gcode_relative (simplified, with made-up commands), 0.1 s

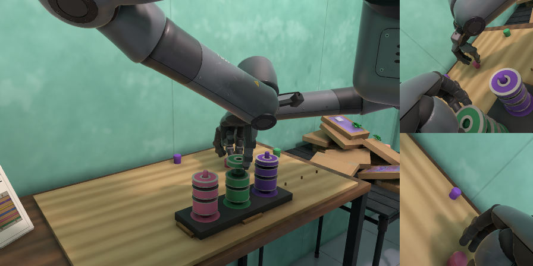R 622 -168 57, 0 -1 -100, 98 19 0, 31, tips 17 22 123, 26 69 124, 6 70 124, -13 40 67. L 419 2 150, 0 0 -100, -89 46 0, 49, tips 17 -15 124, 26 -79 125, 6 -81 124, -13 -42 57. Camera -78 561 447, 72 -63 -31, -66 -75 0

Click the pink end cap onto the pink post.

T1 G91 G1 X0.1 Y0.3 Z-4.3 A0.0 B0.0 C0.0 S24.5
T1 M100 (thumb) 0.1 1.7 0.0
T1 M100 (index) 0.6 -1.2 0.2
T1 M100 (middle) 0.0 -2.1 0.0
T2 G91 G1 X0.0 Y0.0 Z-5.1 A0.0 B0.0 C0.0 S33.8
